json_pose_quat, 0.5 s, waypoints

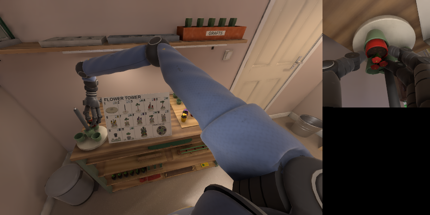R 803 168 95, -35 30 -89, -79 -61 10, 36, tips 0 -31 177, 15 31 178, -15 25 177. Base. Head -25 39. Camera 136 -39 647, 70 -33 -64, -42 -91 0
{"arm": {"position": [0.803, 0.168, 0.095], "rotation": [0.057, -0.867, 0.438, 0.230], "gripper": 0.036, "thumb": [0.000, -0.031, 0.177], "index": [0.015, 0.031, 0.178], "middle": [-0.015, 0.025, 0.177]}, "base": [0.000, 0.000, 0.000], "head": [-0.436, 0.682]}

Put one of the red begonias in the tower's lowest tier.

{"arm": {"position": [0.802, 0.166, 0.091], "rotation": [0.059, -0.866, 0.439, 0.233], "gripper": 0.035}, "head": [-0.434, 0.682]}
